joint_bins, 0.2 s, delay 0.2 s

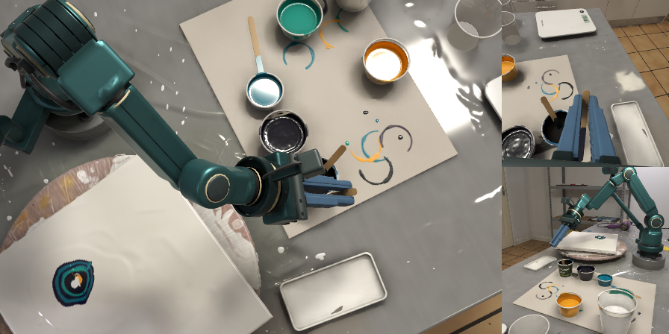R joints 23 29 110 -98 -34 -118, 438 -40 134, 67 32 -67, 44 -90 1, 9. Camera 370 -212 873, -8 22 -97, 94 34 0

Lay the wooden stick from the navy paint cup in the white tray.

136 158 73 98 107 157 21
